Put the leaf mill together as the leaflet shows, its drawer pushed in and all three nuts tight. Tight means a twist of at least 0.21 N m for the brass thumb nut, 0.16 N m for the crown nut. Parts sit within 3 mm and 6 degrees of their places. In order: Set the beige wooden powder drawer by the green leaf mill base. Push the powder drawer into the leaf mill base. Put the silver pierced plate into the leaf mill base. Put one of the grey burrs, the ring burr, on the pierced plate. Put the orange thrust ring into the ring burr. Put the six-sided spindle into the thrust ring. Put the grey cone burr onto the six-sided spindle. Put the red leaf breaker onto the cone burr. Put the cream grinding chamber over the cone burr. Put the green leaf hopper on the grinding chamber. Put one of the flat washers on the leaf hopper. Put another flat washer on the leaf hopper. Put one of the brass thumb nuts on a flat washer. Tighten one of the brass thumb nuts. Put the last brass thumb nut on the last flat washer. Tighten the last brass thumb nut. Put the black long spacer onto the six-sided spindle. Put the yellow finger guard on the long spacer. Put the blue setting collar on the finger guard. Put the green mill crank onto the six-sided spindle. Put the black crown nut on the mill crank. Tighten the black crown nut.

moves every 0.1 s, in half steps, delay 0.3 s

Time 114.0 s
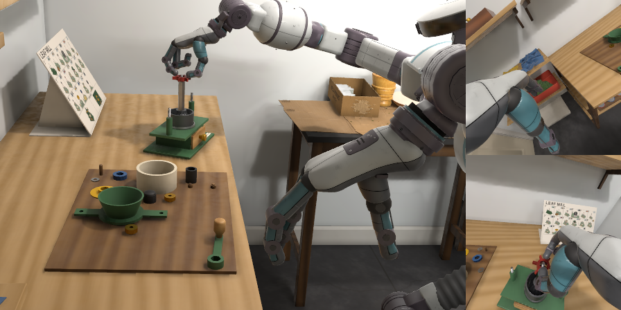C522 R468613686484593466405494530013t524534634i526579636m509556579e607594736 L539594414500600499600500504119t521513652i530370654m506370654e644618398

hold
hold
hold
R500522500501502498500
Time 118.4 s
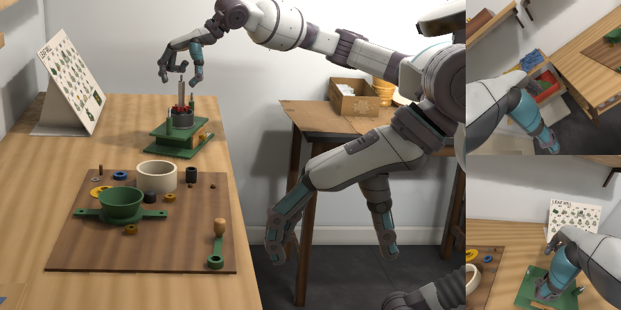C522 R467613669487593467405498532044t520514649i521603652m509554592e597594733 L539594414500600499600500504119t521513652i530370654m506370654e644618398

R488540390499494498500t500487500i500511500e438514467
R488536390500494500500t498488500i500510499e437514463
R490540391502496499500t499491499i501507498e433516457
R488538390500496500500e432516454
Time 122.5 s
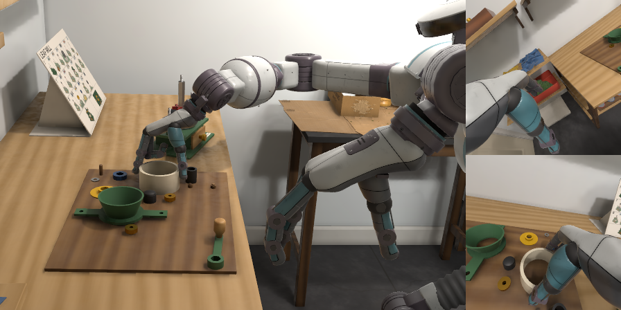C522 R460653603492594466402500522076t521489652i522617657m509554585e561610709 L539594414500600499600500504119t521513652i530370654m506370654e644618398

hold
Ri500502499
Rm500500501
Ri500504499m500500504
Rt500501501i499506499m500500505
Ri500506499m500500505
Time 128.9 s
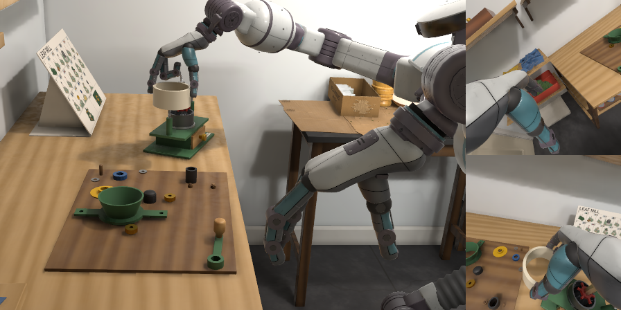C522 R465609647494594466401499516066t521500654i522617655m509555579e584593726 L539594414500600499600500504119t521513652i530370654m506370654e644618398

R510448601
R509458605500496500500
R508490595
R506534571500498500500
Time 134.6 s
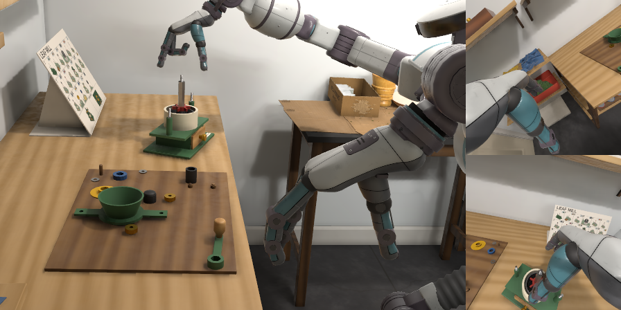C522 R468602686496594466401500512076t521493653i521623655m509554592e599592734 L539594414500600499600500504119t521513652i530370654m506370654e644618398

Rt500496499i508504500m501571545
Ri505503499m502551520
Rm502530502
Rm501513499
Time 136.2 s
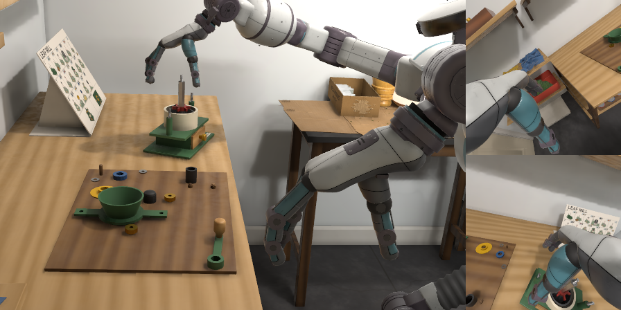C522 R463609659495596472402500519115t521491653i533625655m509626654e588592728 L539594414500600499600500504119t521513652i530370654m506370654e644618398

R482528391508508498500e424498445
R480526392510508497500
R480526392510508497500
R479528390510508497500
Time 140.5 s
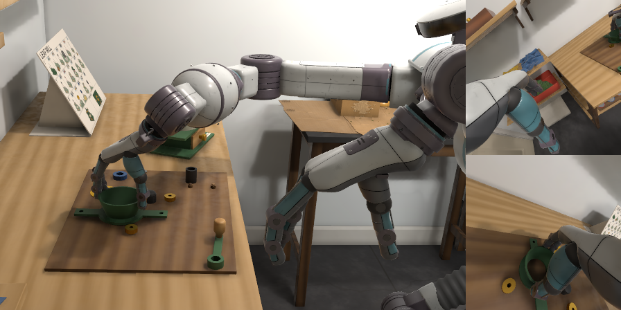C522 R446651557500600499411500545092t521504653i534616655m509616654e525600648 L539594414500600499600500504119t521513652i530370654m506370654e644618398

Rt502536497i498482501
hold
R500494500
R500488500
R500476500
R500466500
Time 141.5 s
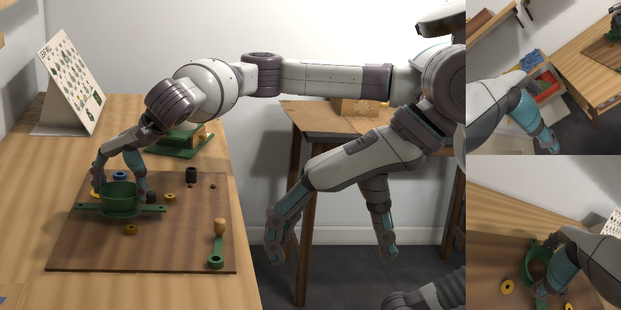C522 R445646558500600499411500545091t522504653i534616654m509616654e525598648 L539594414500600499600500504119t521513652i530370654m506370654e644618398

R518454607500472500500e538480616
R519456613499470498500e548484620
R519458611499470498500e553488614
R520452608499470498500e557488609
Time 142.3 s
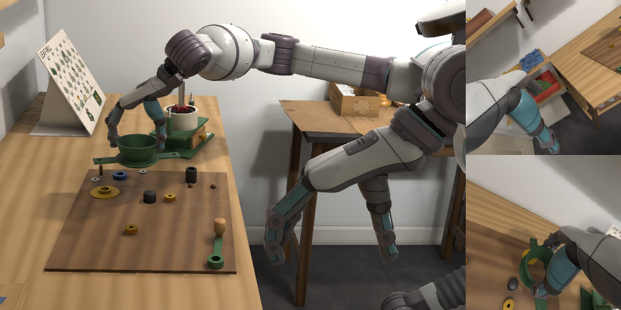C522 R451627591500600500401500515091t522504653i534616654m509616654e538590681 L539594414500600499600500504119t521513652i530370654m506370654e644618398

R519446605499470498500e567488575
R519446605498472499500
R521448604498472499500
R519444607499472498500
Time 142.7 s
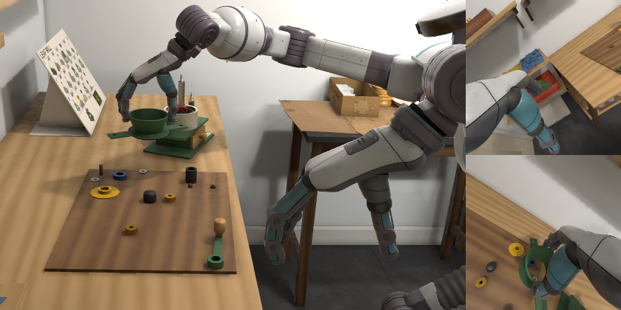C522 R455617613500600501400500495091t522504653i534616654m509616654e551588699 L539594414500600499600500504119t521513652i530370654m506370654e644618398

R519446607500472500500e558492549
R519446605500472500500e557490545
R521450606499470498500e551496538
R522454608499470498500e545496532
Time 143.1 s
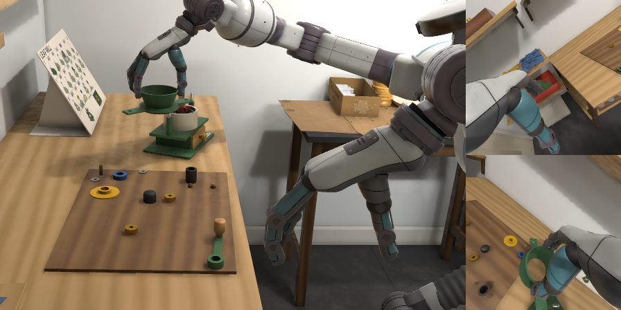C522 R459606634500600501403500475091t522504653i534616654m509616654e564587712 L539594414500600499600500504119t521513652i530370654m506370654e644618398

R521462610498470499500e542498528
R521470612499470498500e540498525
R522478614499470498500
R522480614500470500500
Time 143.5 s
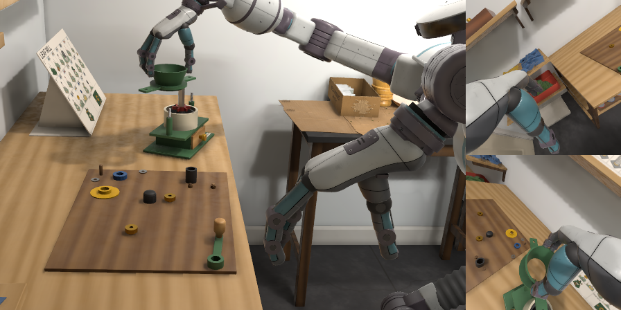C522 R463596658500600500412500453091t522504653i534616654m509616654e577586722 L539594414500600499600500504119t521513652i530370654m506370654e644618398

R517504597500474500500t500536497i499482501
R515538573499480498500
R508572539501488498500e522522513
R502586516e522522513
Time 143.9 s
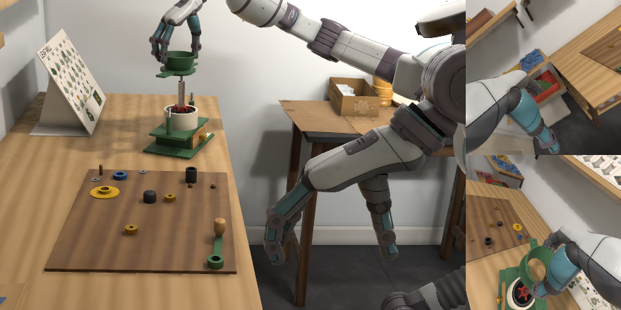C522 R467593678499600500422500437091t522504653i534616654m509616654e582586725 L539594414500600499600500504119t521513652i530370654m506370654e644618398

R500578500e521520511
R499560498e517516508
R500534500
R502522499
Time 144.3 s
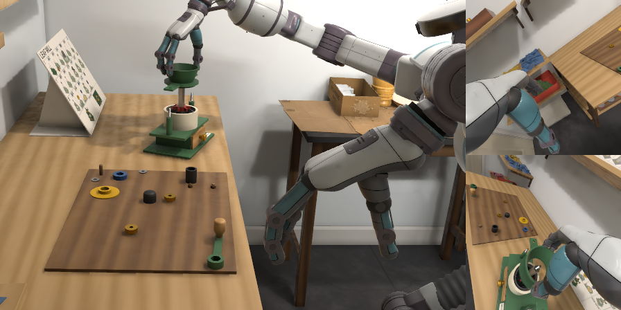C522 R468607686500600501427501431091t521504653i534616654m509616654e587591728 L539594414500600499600500504119t521513652i530370654m506370654e644618398

R502510499
hold
hold
R499506498
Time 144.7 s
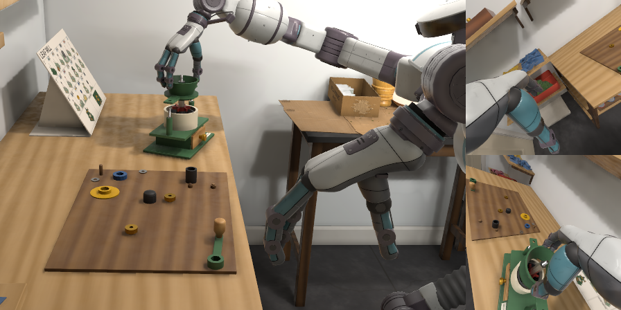C522 R468615686500600501427501431091t521504653i534616654m509616654e589593729 L539594414500600499600500504119t521513652i530370654m506370654e644618398

R499512498
R500516500
R500514500501500502500
R500512500
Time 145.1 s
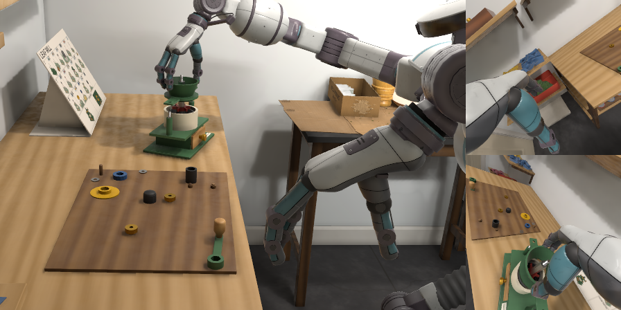C522 R468616686500600501427501432091t521504653i534616654m509616654e590593729 L539594414500600499600500504119t521513652i530370654m506370654e644618398

R502508499t502536497
hold
hold
R500498500
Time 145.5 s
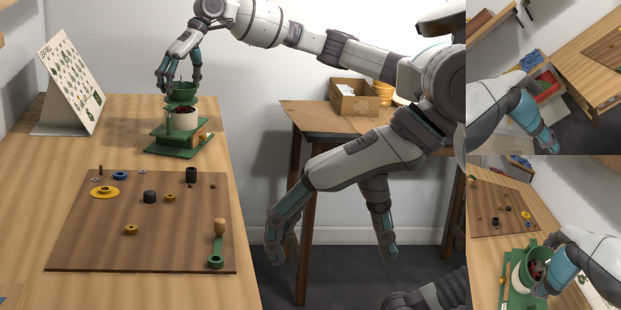C522 R468619686500600501427500432091t521504653i534616654m509616654e590594730 L539594414500600499600500504119t521513652i530370654m506370654e644618398

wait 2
R500514500
R500530500
R500534500
R500524500
hold
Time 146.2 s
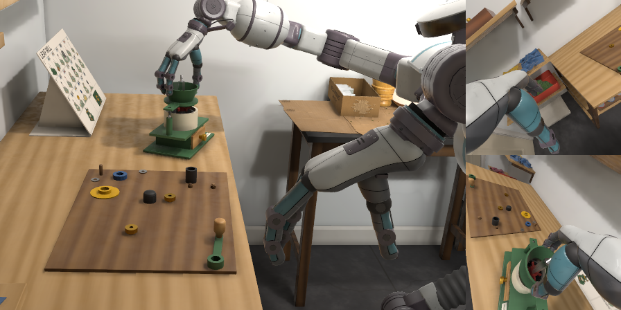C522 R468620686499600501427500432091t521504653i534616654m509616654e591595730 L539594414500600499600500504119t521513652i530370654m506370654e644618398

hold
hold
R500500500
hold
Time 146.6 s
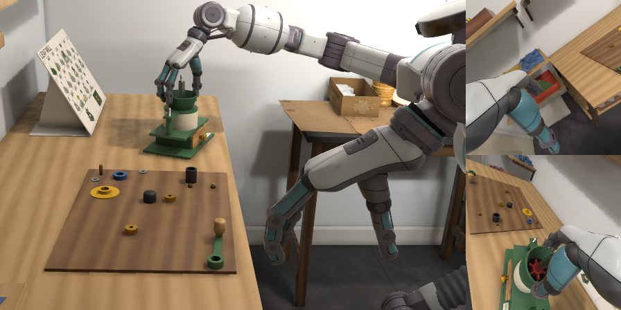C522 R468626686500600501427500432091t521504653i534616654m509616654e592596730 L539594414500600499600500504119t521513652i530370654m506370654e644618398

R500500500t501518500i499491501m500490500
Rt500499500i500499500m500499500
Ri500501500m500501500
hold
Rt500501500i500501500m500501500
Ri500501500m500501500
Rt500496500i500505500m500505500
Rt500491500i499507500m500508500
Ri499505500m500506500
Rt500497500i499500500m500501500
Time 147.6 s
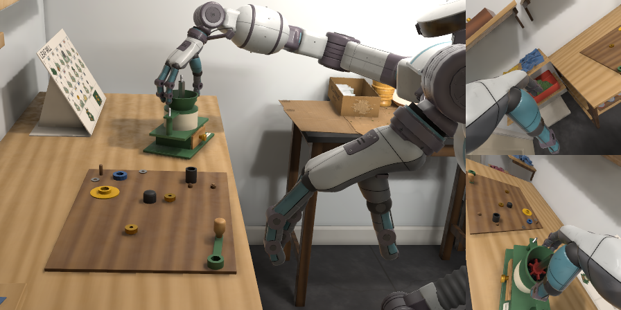C522 R468626686500600501427500432097t521501653i534618654m509618654e592597730 L539594414500600499600500504119t521513652i530370654m506370654e644618398

Ri500497500m500497500
Ri500497500
Rt500501500
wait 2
R500474500
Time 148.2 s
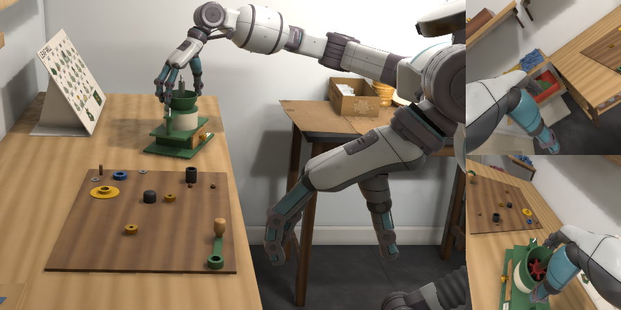C522 R468626686499600501427500432107t521495653i534621654m509622654e592597730 L539594414500600499600500504119t521513652i530370654m506370654e644618398

R500444500
R500412500e486470493
R501402498
R499408498
R499434498
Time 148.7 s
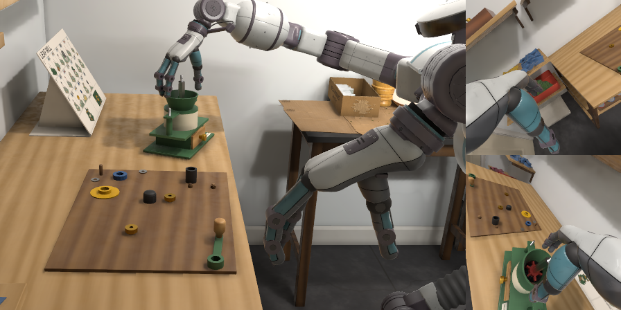C522 R468619686499600501427500432106t521495653i534621654m509622654e591596730 L539594414500600499600500504119t521513652i530370654m506370654e644618398

R498466501
hold
hold
hold
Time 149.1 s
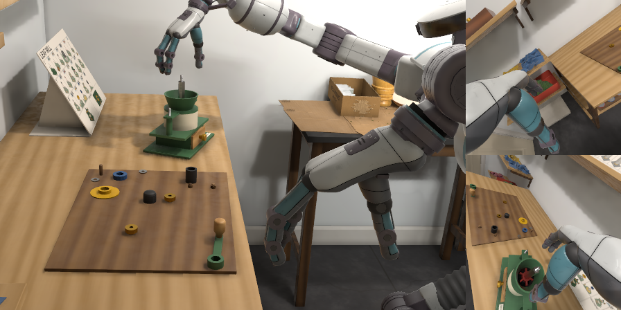C522 R468602685499600501427500432106t521495653i534621654m509622654e587590728 L539594414500600499600500504119t521513652i530370654m506370654e644618398

hold
Rm500498500
Rt501498500i497502500m499482498
Rt500495500i492506500m498456482
Rt501493499i490506499m499441456
Rt500494499i492505499m500456447
Ri495501499m501478463
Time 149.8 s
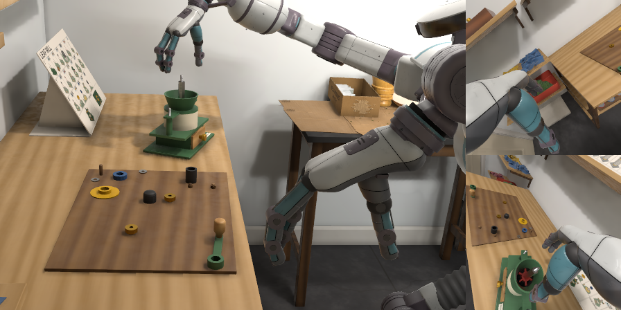C522 R468602685500600501427500432105t521494653i533622654m509617654e586590728 L539594414500600499600500504119t521513652i530370654m506370654e644618398

Ri498503499m501494485
Rm501498492
hold
R493502487500504500500t500503501i500497501m500499496
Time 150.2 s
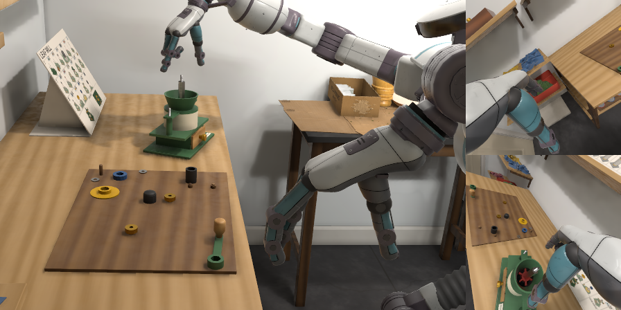C522 R468602685499600501427500432086t521487652i523628653m508557601e586590728 L539594414500600499600500504119t521513652i530370654m506370654e644618398

R479508466500512500500t500506501i499495501
R461518438500522500500t500509501i499492501
R448526419500530500500t500511500i500491500
R440534406500532500500t500511500i500493499e458500474
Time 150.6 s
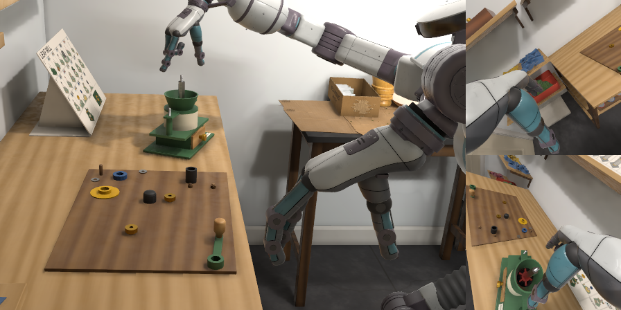C522 R468602685499600501426500432084t521487652i522628653m509555593e586590728 L539594414500600499600500504119t521513652i530370654m506370654e644618398

R440544406498534501500t500511500i500495498
R441552408501532502500t500511500i500494499
R444562413501532502500t500510499i500493500
R444566413501530502500t500510493i500490496
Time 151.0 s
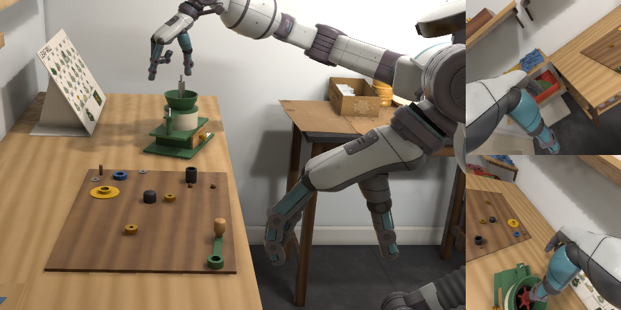C522 R459607670500600500415501447064t521500653i521614655m508554593e579590723 L539594414500600499600500504119t521513652i530370654m506370654e644618398

R447570415501530502500t502511486i501490491e448514458
R447568415501530502500t502510482i502490485e444510453
R447570417501530502500t502506488i503491485e446514450
R447570417501530502500t501506493i502491490e439520439
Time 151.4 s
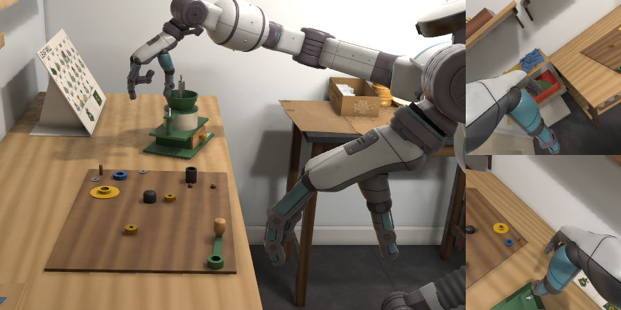C522 R447618652501600500406501467046t522513652i521605654m508554593e568592715 L539594414500600499600500504119t521513652i530370654m506370654e644618398

R445568415501532502500t501507498i502491496e437520432
R444564413501532502500i501492499e435518424
R446564411501532502500t500507499e435520418
R446564413502532501500t499497500i500498499m500500499e438522411
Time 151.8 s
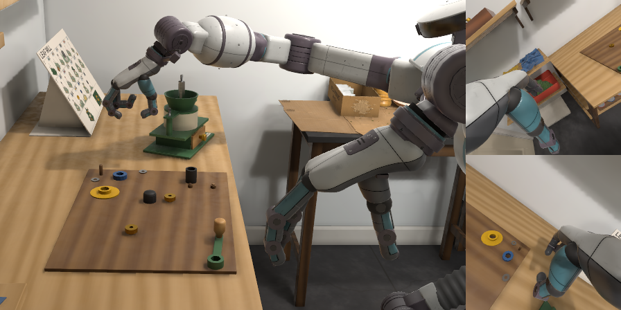C522 R437632635501600500401501487028t524524635i524591636m508554593e556595705 L539594414500600499600500504119t521513652i530370654m506370654e644618398

R445566415502530501500t500503498i501493497m500500497e440524404
R455566431501524502500t500499500i500499500m500501500e452524418
R472562456501516502500t500504500m500500501
R489546480t500501500i500500501m500500501
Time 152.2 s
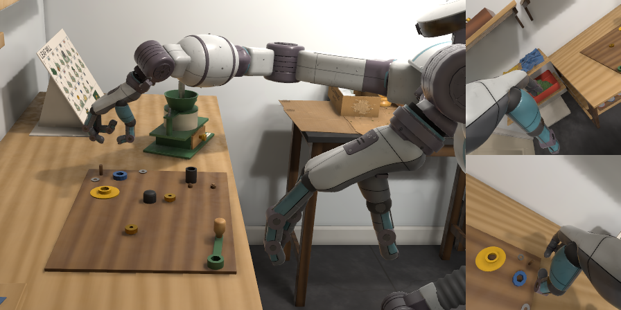C522 R426644618501600499400501509018t524531633i525584635m508554593e543599688 L539594414500600499600500504119t521513652i530370654m506370654e644618398

R497524495501504502500t501506498i501495498m500500497
R498504501501502502500t500501500i500501500m500501500
R500500500m500500501
hold
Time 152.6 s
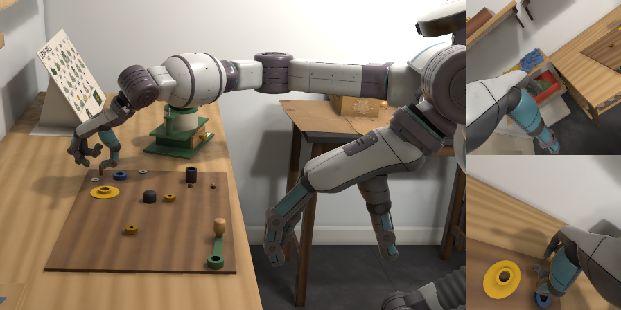C522 R419656607501600499402501521016t524532633i526582635m508554593e536604675 L538594414500600499600500504119t521513652i530370654m506370654e644618398

hold
hold
R500522500
R500542500
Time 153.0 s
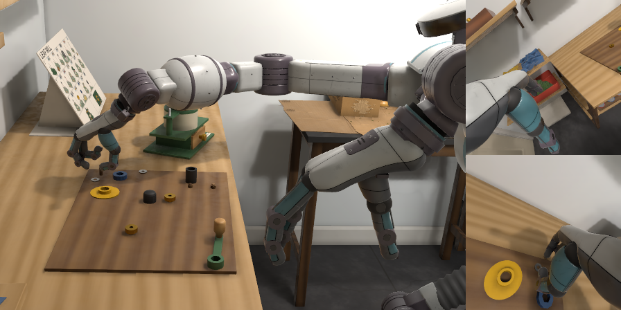C522 R419657607500600499402500522015t524533633i526583635m508554593e536604675 L539594414500600499600500504119t521513652i530370654m506370654e644618398

R500548500
R498532501
R500514500499500502500
hold
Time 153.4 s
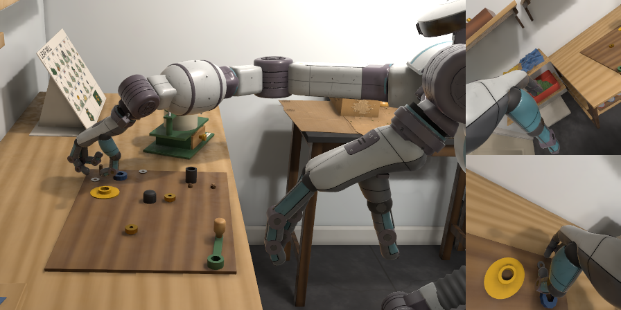C522 R419662607500600499402501522015t524533633i526583635m508554593e536606675 L539594414500600499600500504119t521513652i530370654m506370654e644618398

R502504499500500500500
Rt500501500i500499501
Rt500505500i500496501
hold
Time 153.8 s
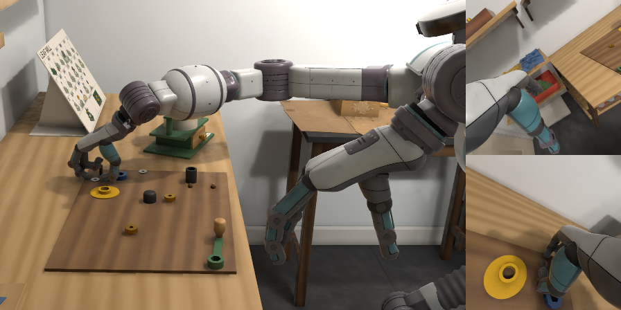C522 R419665607499600499402499522015t524533633i526583635m508554593e536609675 L539594414500600499600500504119t521513652i530370654m506370654e644618398

Ri501496500
Ri501495500
Rt500501500
Rt500501500i500496501
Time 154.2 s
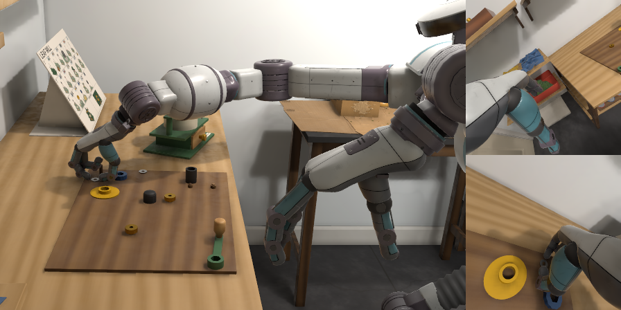C522 R419665607499600499402500522009t524537633i526580635m508554593e536608675 L539594414500600499600500504119t521513652i530370654m506370654e644618398

Rt500502500i500496501
Rt500503500i500496501
Rt500499500i500500501
Rt500502499i500499499m500500499
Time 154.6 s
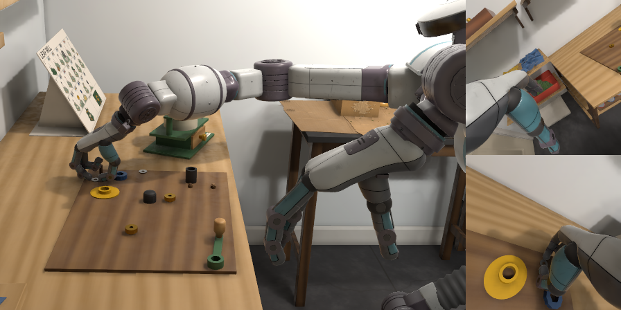C522 R419665607499600499402500522005t524539633i527575635m508554593e536609675 L539594414500600499600500504119t521513652i530370654m506370654e644618398

Rt500503498i500497498m500499496
R500504500t500504499i500496499
R500496500m500500496
R500490500m500500496e498488501
R500484500t500504498i501496498m500500496
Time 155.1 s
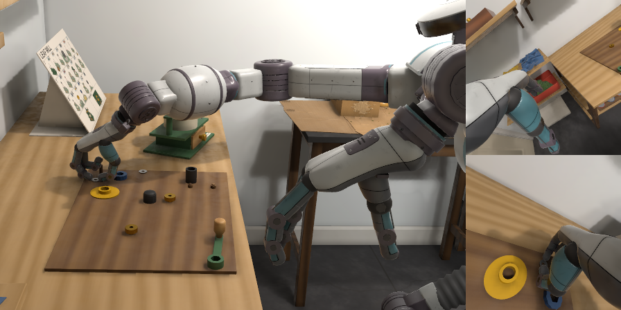C522 R419665607499600499402500522005t524539633i527574635m508554592e536609675 L539594414500600499600500504119t521513652i530370654m506370654e644618398

R500480500t500503498i500497498m500500496
R500484500t500503499i500498499m500501497
Rm500501499
hold
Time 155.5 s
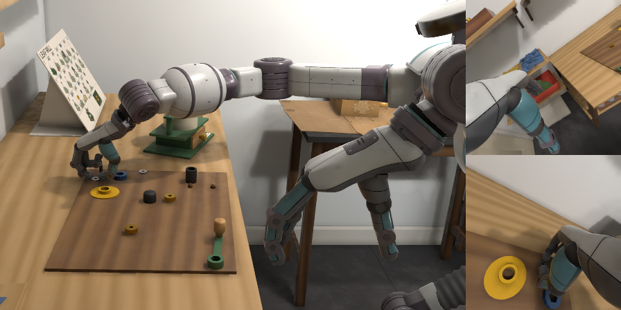C522 R419663607500600499402500522004t524539634i527573636m509554586e536607675 L539594414500600499600500504119t521513652i530370654m506370654e644618398

Rm500500501
hold
R500494500
R500486500
R500478500
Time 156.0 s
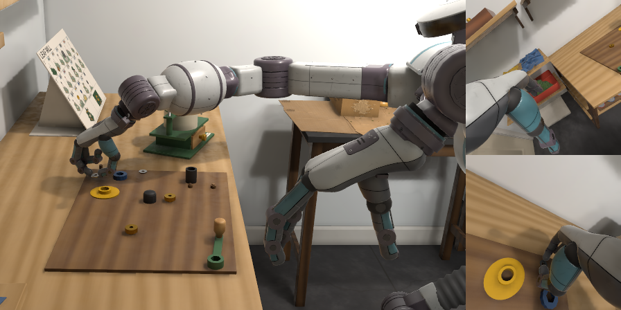C522 R419661607500600499402500522005t524539634i527574636m509555584e536606675 L539594414500600499600500504119t521513652i530370654m506370654e644618398

R500472500t500502499m500500501
R503462503m500500502
R509450510500498500500
R523444531500496500500m500500502e518472539
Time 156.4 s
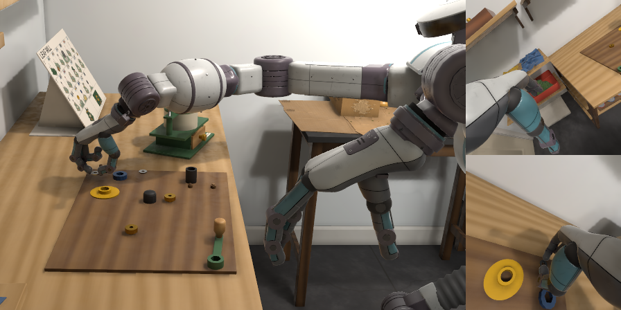C522 R419659607500600499402500522005t524539634i527574636m509555584e536605675 L539594414500600499600500504119t521513652i530370654m506370654e644618398

R542446559500492500500e539470570
R559452582500488500500m500500502
R563454591500488500500
R565456591499488498500
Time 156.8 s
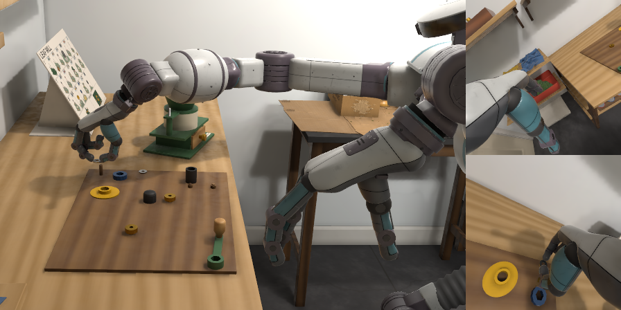C522 R421650609499600499402499520005t524539634i527574636m509554586e537601679 L538594414500600499600500504119t521513652i530370654m506370654e644618398

R564456589499488498500e572482587
R566456588499486498500e573480580
R566456588499486498500e575482575
R566456588499488498500m500500501e576486569
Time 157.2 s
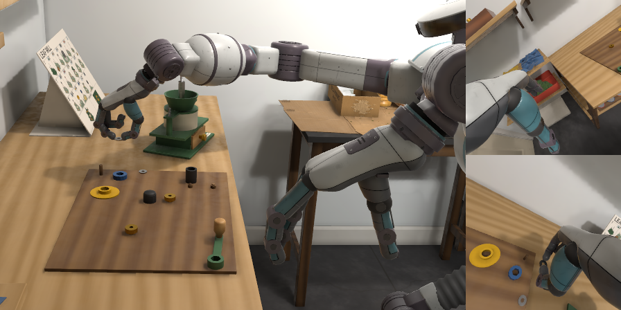C522 R433640627498600500401498513005t524539634i527574636m509554588e549598697 L539594414500600499600500504119t521513652i530370654m506370654e644618398

R565456591499488496500e579486566
R567456590499488496500e580490560
R567458590499486498500e583490557
R555474575499490498500e572492545
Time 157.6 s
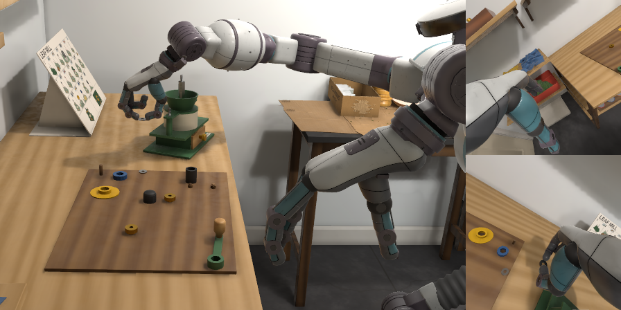C522 R446631644498600500400498504005t524539634i527574636m509554588e565595713 L539594414500600499600500504119t521513652i530370654m506370654e644618398

R535504547499494498500
R513522517
R501526504
R498516501
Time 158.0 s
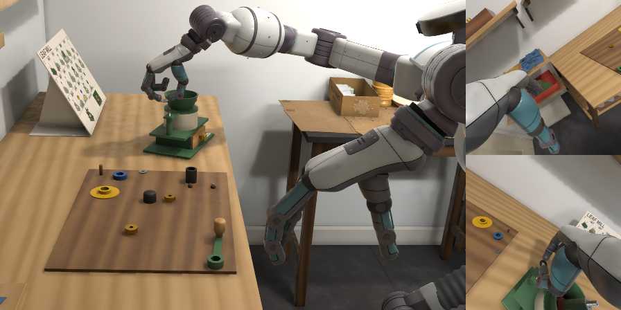C522 R459623662499600500400499496005t524539634i527574636m509554589e581593725 L539594414500600499600500504119t521513652i530370654m506370654e644618399

hold
R502502501
hold
hold
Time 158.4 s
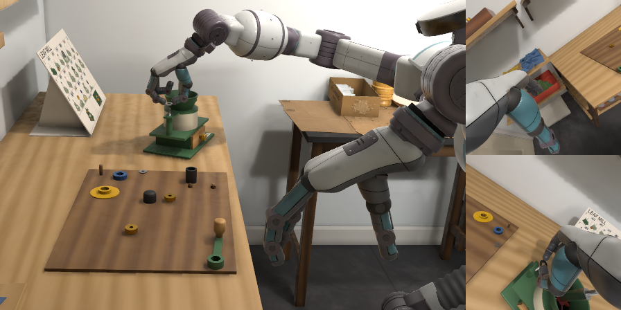C522 R460628664499600500400499494005t524539634i527574636m509554589e583594726 L538594414500600499600500504119t521513652i530370654m506370654e644618398

R499506498
R499512498
R500514500501500502500
R500510500
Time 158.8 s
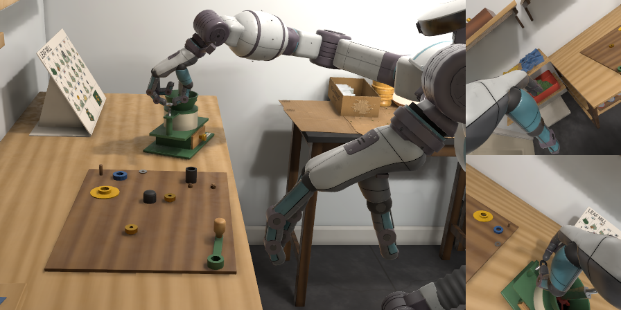C522 R461628664500600500400500495005t524539634i527574636m509554589e584594726 L539594414500600499600500504119t521513652i530370654m506370654e644618399

R500508500
R500506500
R500506500
hold
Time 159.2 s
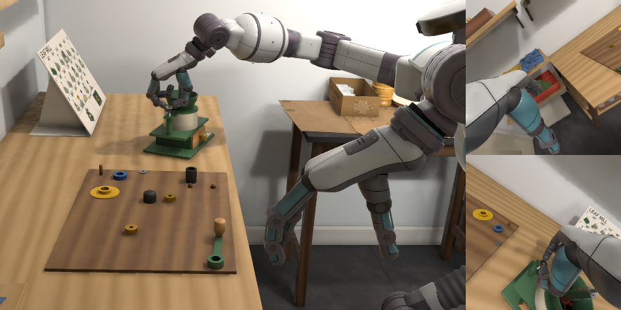C522 R461630664499600500400499495005t524539634i527574636m509554589e584595726 L539594414500600499600500504119t521513652i530370654m506370654e644618399

hold
hold
R501512502
R501524502
